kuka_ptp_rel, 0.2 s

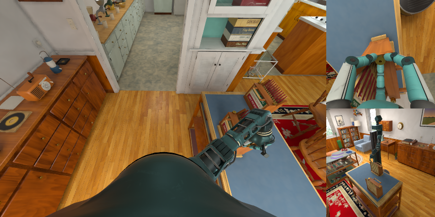R joints 55 44 61 -41 -93 -105, 334 -493 1063, 0 -6 -100, 71 70 -4, 20, tips 0 -18 152, 16 9 152, -15 9 152. Torso joints 840. Base. Camera 104 1 1726, 59 1 -81, 1 -100 0

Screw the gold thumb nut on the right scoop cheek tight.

PTP_REL {A1 0.19, A2 6.59, A3 -13.29, A4 0.47, A5 -8.08, A6 20.45}
GRIP(4.3)
SET_thumb({thumb_x 0.0, thumb_y 2.2, thumb_z -0.2})
SET_index({index_x -1.4, index_y -0.8, index_z -0.6})
SET_middle({middle_x 2.2, middle_y -2.1, middle_z -1.1})
